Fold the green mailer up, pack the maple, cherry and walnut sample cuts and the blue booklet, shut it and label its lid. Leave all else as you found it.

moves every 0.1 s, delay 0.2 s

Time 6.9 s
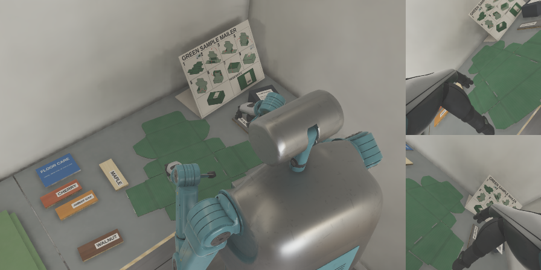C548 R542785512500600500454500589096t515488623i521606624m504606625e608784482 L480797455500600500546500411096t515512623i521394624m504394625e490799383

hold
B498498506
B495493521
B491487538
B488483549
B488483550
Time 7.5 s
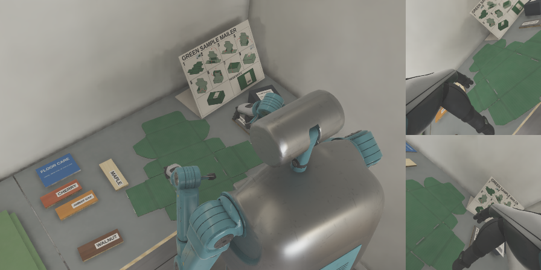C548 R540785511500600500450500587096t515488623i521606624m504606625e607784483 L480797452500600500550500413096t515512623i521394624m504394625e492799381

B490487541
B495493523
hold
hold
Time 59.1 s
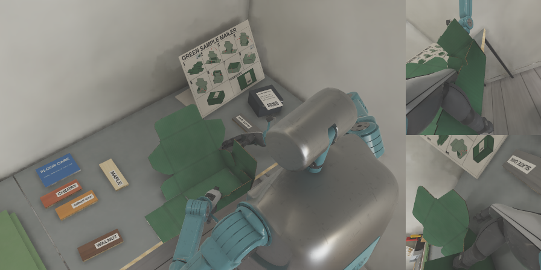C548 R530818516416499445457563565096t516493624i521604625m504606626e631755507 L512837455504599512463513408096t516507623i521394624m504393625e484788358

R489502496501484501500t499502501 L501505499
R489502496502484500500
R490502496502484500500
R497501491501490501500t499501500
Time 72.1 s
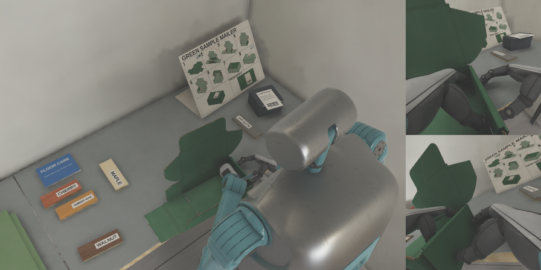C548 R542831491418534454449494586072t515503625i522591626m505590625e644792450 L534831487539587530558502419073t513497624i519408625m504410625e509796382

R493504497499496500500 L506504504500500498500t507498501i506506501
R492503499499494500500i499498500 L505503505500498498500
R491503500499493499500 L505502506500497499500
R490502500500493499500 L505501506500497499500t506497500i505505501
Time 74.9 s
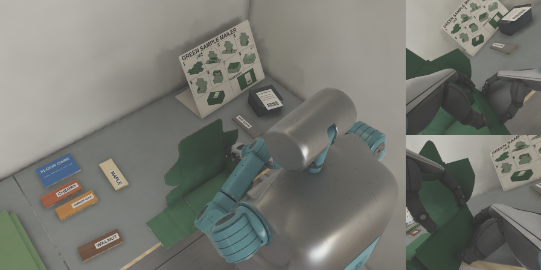C548 R540832493424534444439495579071t515504624i521590626m505590625e640792457 L537814490500600499556499417072t516497624i521409625m504410625e509783412

L500513499e495499500
R500500501 Le494499500
R503496503 L499505498e491496503
R506492506 L499496498t501498500m501498502e488492507
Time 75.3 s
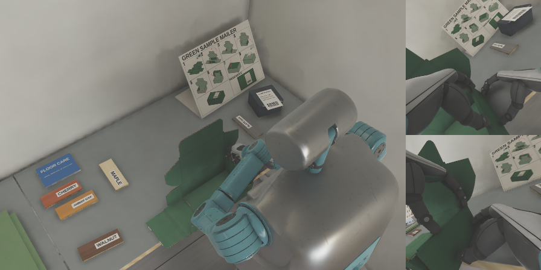C548 R540832493424534444439494579071t515504624i521590626m505590625e640792457 L537814491500600500556500417073t515498624i521409625m503411624e507781413

R508490508 L500487499e487488510
R508491506 L498482498501500498500t500499500e484487508
R505494503 L485492488505498494500t500501500m500501500e470497488
L470505478510496490500t500501500e458511462
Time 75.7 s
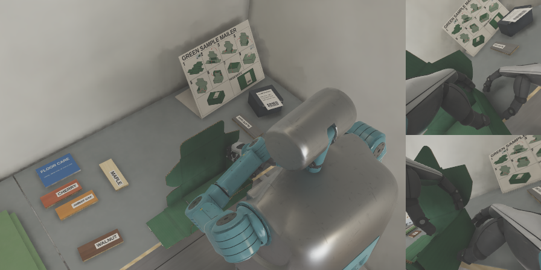C548 R542829496424534444439495579071t515504624i521590626m505590625e642791458 L537811490500600500556499417072t515496624i521409625m504409626e502778416

L462512472513495487500e458519444
L462513471514496486500e465520434
L463513471514496486500e469513431
L465512474513496488500e473505436
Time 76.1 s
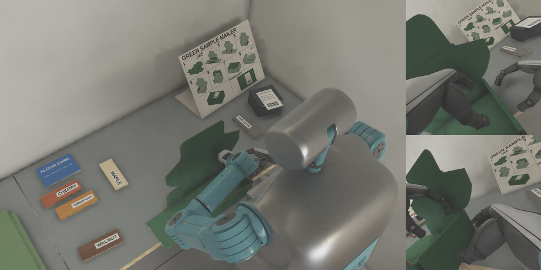C548 R543828496424534444439495579071t515504624i521590626m505590625e644790459 L525813482515598515561503421072t515497624i521409625m504410626e488780404

R500500500 L477507483508497492500e484500460
L492503494503499497500e495499485
hold
hold
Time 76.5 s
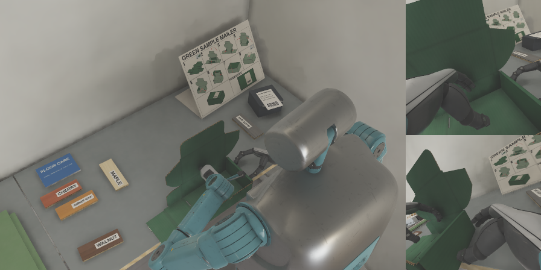C548 R543828496424534444439495579071t515504624i521590626m505590625e644790459 L514816473528591530565505424072t515497624i521409625m504410626e477783380

hold
hold
R500479498501501499500 L484506487502500498500
R498461494502501497500e529481517 L469512475505500495500
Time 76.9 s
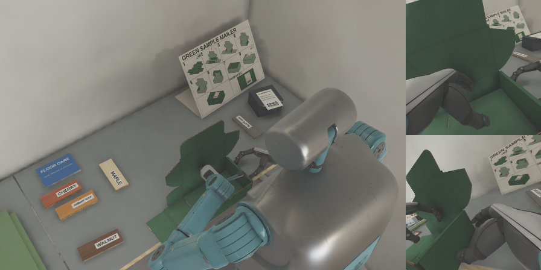C548 R543828496424534444439495579071t515504624i521590626m505590625e644790459 L514816474528591530565505424072t515497624i521409625m504410626e477783379

R492460488503501496500 L464513470505500494500
R486471485503502495500 L469512474505500494500
R484479485503502495500 L473510478504500495500e486483465
R484485485503501496500 L478509481504500496500e489484473
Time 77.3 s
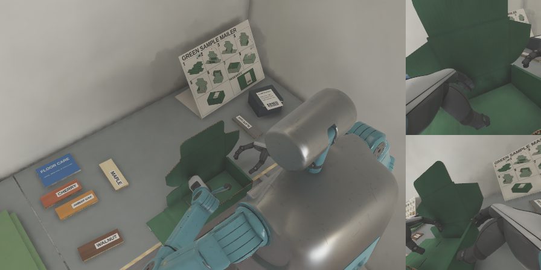C548 R541815493425540447440495580071t515504624i521590626m505590625e652784465 L503820464534587535565505424072t515497624i521409625m504410626e470780365

R483490486503501496500 L482506484503500496500
R483494487504502495500 L484505485503500496500
R483496488505502494500 L484505485503500496500
R482497487506502491500 L480506480506499493500
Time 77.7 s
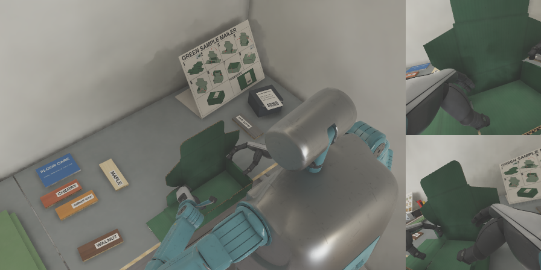C548 R534809487427547450441495581071t515504624i521590626m505590625e652781469 L494823457539583539565505424072t515497624i521409625m504410626e466773353

R480496486509502487500 L475506474508497489500
R481497488511502485500 L474505469510497487500
R483499491511502485500 L476504469511497486500
R485503492511502485500 L479504470511497486500
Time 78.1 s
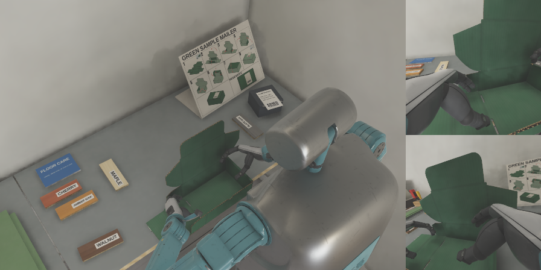C548 R526808481434562457443495582071t515504624i521590626m505590625e641791457 L485825448548574548568504427072t515497624i521409625m504410626e465768342

R485507491511501485500 L483504470511496486500
R484518489511501485500 L498507471512496486500
R483529487510501486500e476503499 L513511473512496487500
R485537487508500488500e484500510 L514509482508497492500
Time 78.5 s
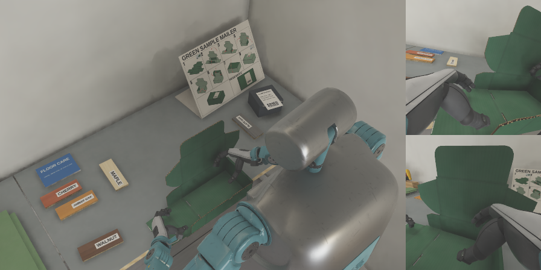C548 R520811478449581470443495582071t515504624i521590626m505590625e627796453 L478826436558554560572501430072t515497624i521409625m504410626e470765329

R488540490507500491500e489499513
R492538494505500495500e494499511 L501500500
R496533497502500498500e499499505
R500525499e501500500
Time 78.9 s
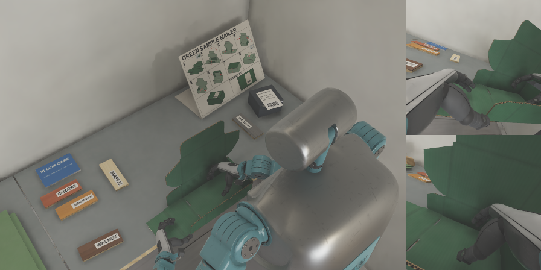C548 R515827474463591480443495582071t515504624i521590626m505590625e619797454 L482828430561543567574500433072t515497624i521409625m504410626e481770323

R501518500e501500498
R501513500
Rm499501500 L499501501
Rt499500500
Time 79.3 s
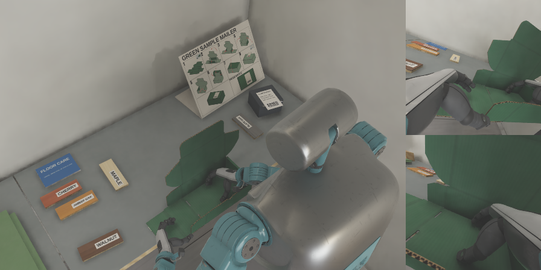C548 R514834474463591480443494582072t516503624i521590626m505589625e619796456 L482828430561543567574500432072t515497624i521409625m504410626e481770323

Rm498502500
hold
Rt498501501
Rm498503501
L498500501
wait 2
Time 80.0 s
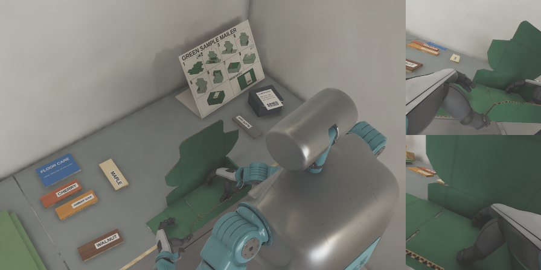C548 R514834474463591480442495582071t516503625i521590626m504589625e619796456 L482828430561543567574500432072t515497624i521409625m504410626e481770323

Rm498504500 L499501501
Rt498501500
L503501504
Rm499505501 L512500511
L516500519
L513500522
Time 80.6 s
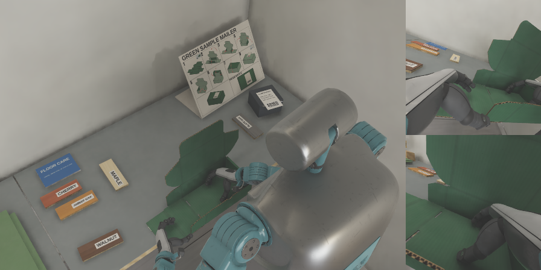C548 R514834473463591480442495582071t515503625i521590626m504589625e619796457 L482828430561543567574500432072t515497624i521409625m504410626e481770324

L503500524500501500500
L494501526
L489500527500502500500
Rm498506501 L489500528500502500500
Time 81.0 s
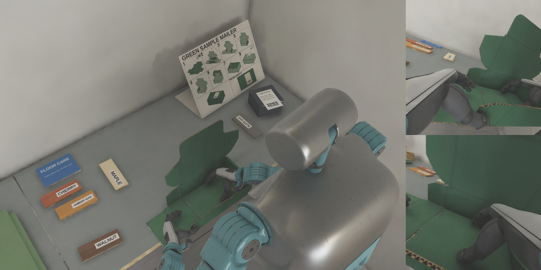C548 R514834473463591480442494582071t515503625i521590626m504589625e619796456 L488828439561543566573500432073t515497624i521409625m504410626e481774328

L495500526500503500500t500497500
Rt498501499m498506500 L507500524500505500500
L505500513500506500500t501496500
L487500493499508500500t501497501
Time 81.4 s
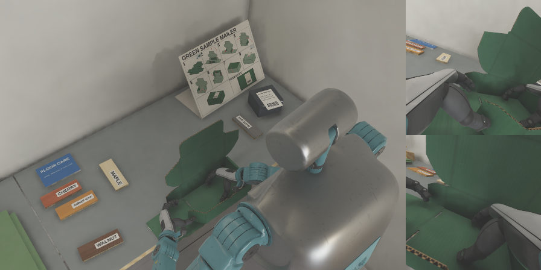C548 R514834473463591480442494582071t515503625i521590626m504589625e619796456 L484828449564542564571501430075t515499624i521409625m504410626e475776339

Rm499506501 L470500476499509500500
L463500469500509500500t501498501e479475495
Rt498500501m499506501 L462500482500510499500t501500500e483484507
L461500509500511499500t500501499
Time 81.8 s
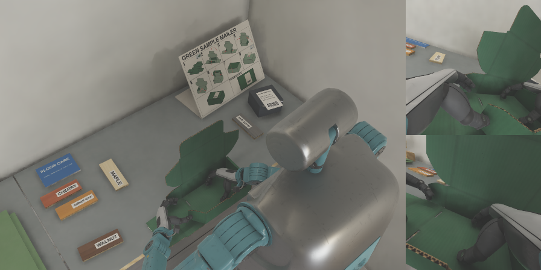C548 R514834473463591480442494582072t515504624i521590626m504590625e619796456 L481828448570543557563500422071t515496625i521409625m504410626e467770342

R501513500500501499500 L468500530500511500500
R501513500 L488501535499511500500
L507501529499509500500t500501500
L520500521500507500500
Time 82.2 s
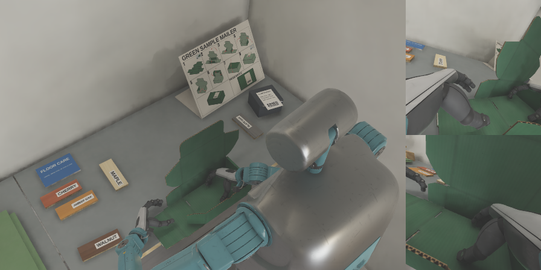C548 R514834473463591480443495582072t515503624i521590626m504590625e619796456 L466828448578542546550501413071t515496624i521409625m504410626e460767353

L526501509500505501500
L526501492500503501500
Rm498506501 L524501480500502500500
L523500475500502500500
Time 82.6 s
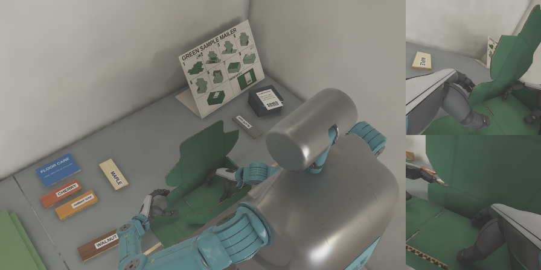C548 R514834473463591480443495582072t515504624i521590626m504591625e619796456 L473828456583542536540500408072t515497624i521409625m504410626e460768362

L523501483500499500500
L520502498500492499500i500505501
L518502511500487499500
L519502517500486500500i500505501
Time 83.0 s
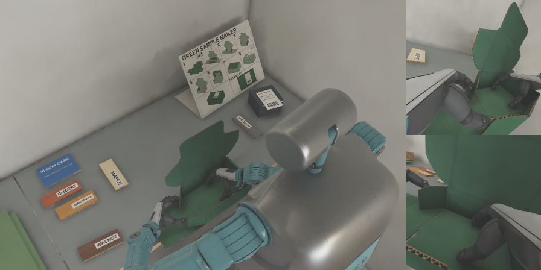C548 R514834473463591480443494582072t515503624i521590626m504590625e619796456 L483828448583543536539501408074t515497624i521406625m504410626e460767352

L520502519500488500500
L522502520500492499500
L524501521500495499500
L525500521500495500500i500498499
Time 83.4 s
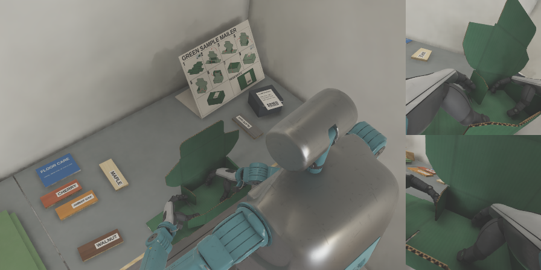C548 R514834473463591480443494582072t515504624i521590626m504590625e619796456 L491828454575543550555500417071t515497624i521412626m504410626e467773348

Rm498505500 L515500513500495500500
L496500497500495500500i500498499
Rt498499500 L479499483500495500500i500498500m500498499
L473499477500495500500
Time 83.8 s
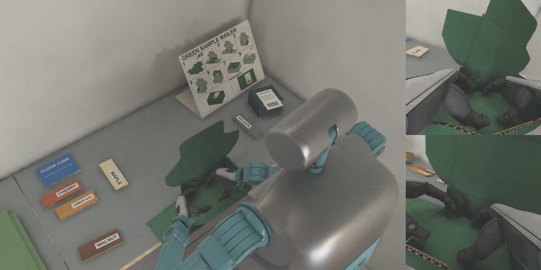C548 R514834473463591480443494582072t515504624i521590626m504591625e619796456 L500828461571542556562500421071t515497624i521411625m504411626e473780350

Rm499505500 L473499477500494500500
L475500477500494500500
L479500476502493499500
L483500475504490499500m500501500
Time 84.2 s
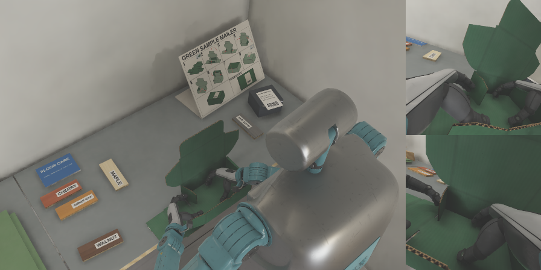C548 R514834473463591480443495582072t515504624i521590626m504591625e619796456 L490828452567543561568500426072t515497624i521410625m504409625e474777341

L489501474506487499500
L493502472507485498500
L496503471508483498500
L497503470509483498500e567512484
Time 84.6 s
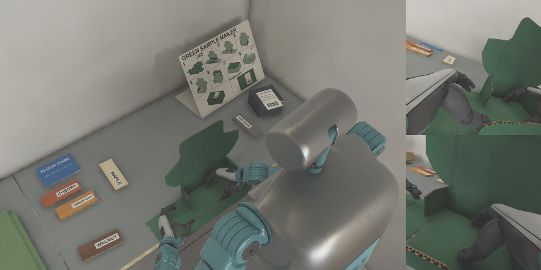C548 R514834473463591480443495582072t515504624i521590626m504591625e619796456 L483827442558538572577503436072t515497624i521409625m504410625e484778330

L498503471509483499500e566510491
L498504471509482499500e560506497
L498504477508485498500e546504501
L499502488
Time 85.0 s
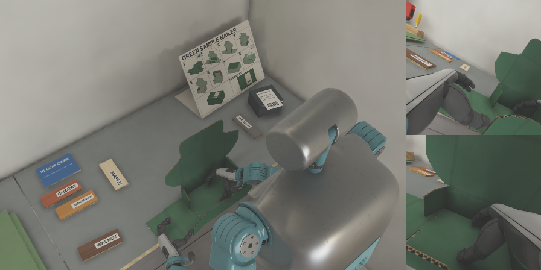C548 R514834473463591480443495582072t515504624i521590626m504591625e619796456 L481827430539528588590507457072t515496624i521409625m504410625e510782322

L499501498501498500500
hold
hold
Rt498498500
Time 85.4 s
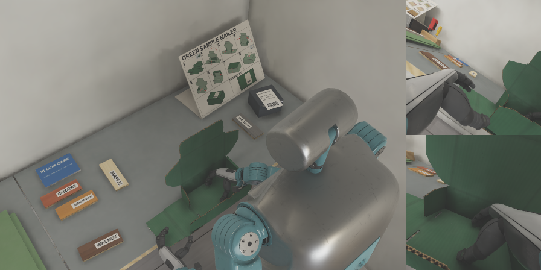C548 R514834473463591480443495582072t515504624i521590626m504591625e619796456 L480828424527521594595509470072t515496624i521409625m504410625e522783322

L500500502
L503500507496505500500
L508500513492510500500
Rm498504501 L509500516489513500500
L510500516489513500500
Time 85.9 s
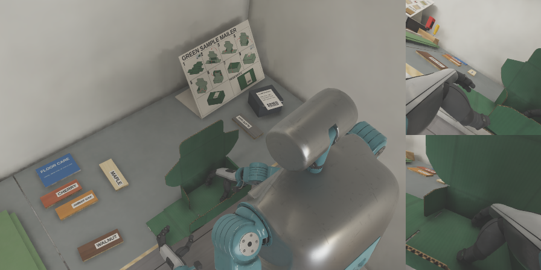C548 R514834473463591480443495582072t515504624i521590626m504591625e619796456 L482828426534526591593508463072t515496624i521409625m504410625e517782321

L510500516489513501500
L510500517489513501500
L502501522492513501500
L493501528497513500500
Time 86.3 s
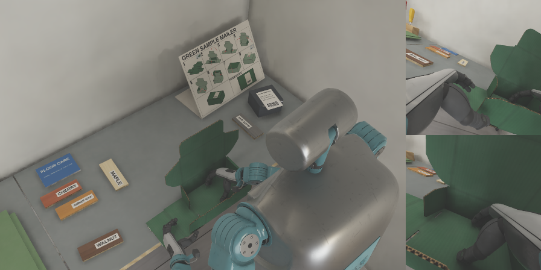C548 R514834473463591480443494582072t515503624i521590626m504590625e619796456 L487828432547538579585502448072t515496624i521409625m504410625e504779320

L488501531499512500500
L488500531500512500500
L497500527500511500500
L508500523499509500500
